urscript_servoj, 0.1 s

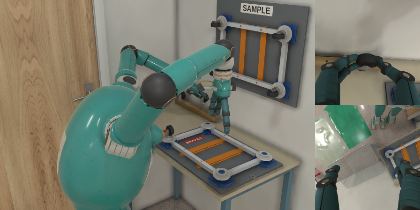R joints -4 140 51 101 139 -95 -46, 366 -243 1191, 0 0 -100, 0 100 0, 126, tips 0 -75 146, 12 74 147, -12 74 147. L joints 88 112 -96 109 -136 34 -10, 508 598 948, 67 34 -66, 45 -89 0, 40, tips 0 28 144, 12 -29 146, -12 -29 146. Torso joints 445. Base. Camera 54 -1304 1691, 9 92 -38, 99 -11 -3
servoj([-0.0710, 2.4419, 0.8840, 1.7678, 2.4217, -1.6564, -0.8020]) # right
rq_move(0) # right
set_thumb([0.000, -0.075, 0.146]) # right
set_index([0.012, 0.074, 0.147]) # right
set_middle([-0.012, 0.074, 0.147]) # right
servoj([1.5279, 1.9606, -1.6671, 1.9010, -2.3720, 0.6001, -0.1709]) # left
rq_move(174) # left
set_thumb([0.000, 0.028, 0.144]) # left
set_index([0.012, -0.029, 0.146]) # left
set_middle([-0.012, -0.029, 0.146]) # left
set_torso([0.445])
set_base([0.000, 0.000, 0.0000])

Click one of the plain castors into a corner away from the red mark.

servoj([-0.0707, 2.4409, 0.8839, 1.7684, 2.4215, -1.6561, -0.8021]) # right
servoj([1.5400, 1.8882, -1.6134, 1.9958, -2.4270, 0.7616, -0.0628]) # left
rq_move(204) # left
set_thumb([0.000, -0.014, 0.121]) # left
set_index([0.012, 0.007, 0.131]) # left
set_middle([-0.012, 0.007, 0.131]) # left
